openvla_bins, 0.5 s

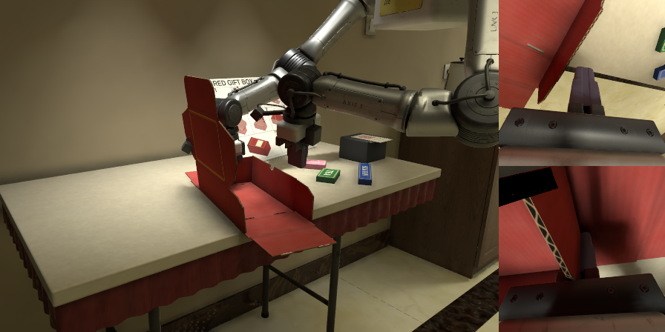R -57 30 1062, 5 96 29, -41 -25 88, 3. L 107 -13 895, 2 85 52, 64 -41 65, 0. Base. Camera 338, 1 -96 -27

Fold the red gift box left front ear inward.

128 128 128 128 128 128 0 147 130 103 165 75 99 0 128 128 128
